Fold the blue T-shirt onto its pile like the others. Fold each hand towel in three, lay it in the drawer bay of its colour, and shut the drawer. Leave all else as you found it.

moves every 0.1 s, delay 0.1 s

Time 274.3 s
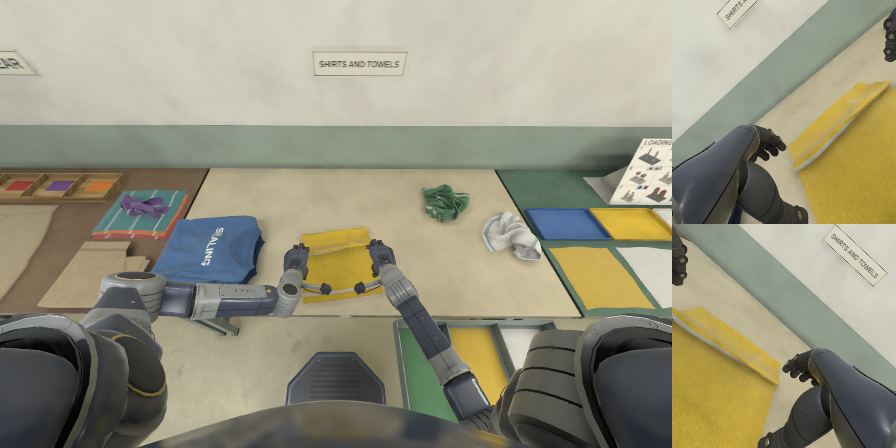C555 R530685342495594533485466593089t515495624i521598626m504599626r487599621l473596607e565630229 L470685339500594534498534406078t515499625i521407625m504406626r488406622l472405607e402607284 E500554

hold
R500500498
hold
L500499498
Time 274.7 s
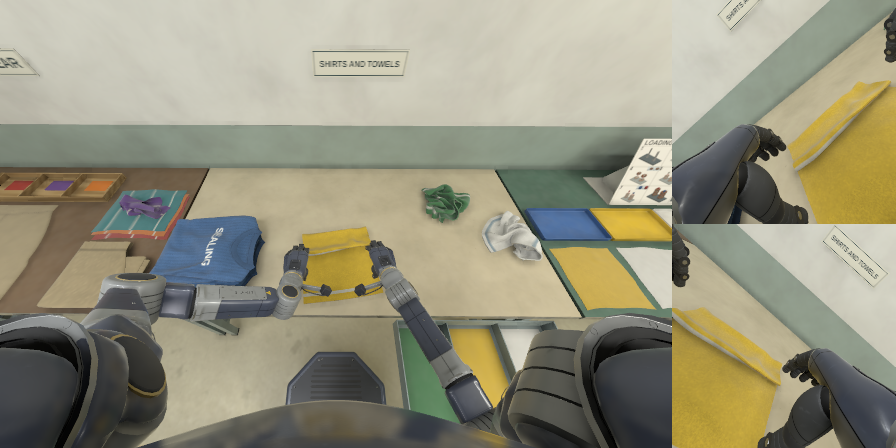C555 R530685341495594533485466593089t515495624i521598626m504599626r487599621l473596607e566630228 L470685338500594533498533406078t515499625i521407625m504406626r488406622l472405607e402607283 E500554

hold
R500499501t500505500i500497500m500497500r500495500l500495502 L500499500t500498499i500505500m500503499r500504500l500501501
R499496508498500500500t500513500i500489500m500489500r500487500l500488503 L500496507498500500500t500490499i500513500m500511499r500512500l500508502
R497493517496500499500t500512500m500489500r500487500l500487502 L500493515496499500500t500489500i500513500m500512500r500512500l500510502
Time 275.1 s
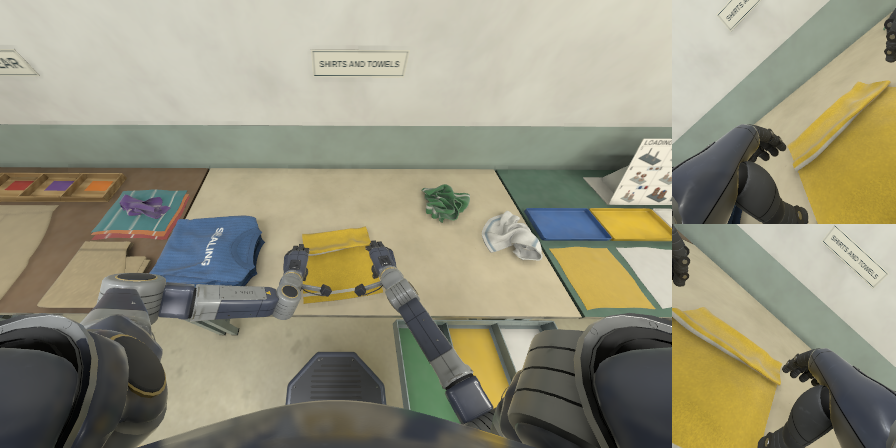C555 R530685341495594533485466593086t515496624i521597626m504598626r487598621l473594607e565630229 L470685338500594533498533406076t515499625i521408625m504407625r488407622l472405607e402607283 E500554

R495489527494500499500t500511500i500491500m500489500r500487500l500491500 L500491524494499500500t500487500i500512500m500512500r500512500l500513501
R495486534492500499500t500511500i500490500m500488500r500488500l500495498 L500488531492498500500t500488500i500505500m500511500r500510500e504485520
R494484537491499498500t500511500i500490500m500488500r500489500l499500499 L501486535491498500500i500505500m500505500r500505500e507482525
R494484537492499498500t500509500i500490500m500494500r500495500l499497500 L502485536491498500500t500498500i500504500m500504500r500504500e509480526
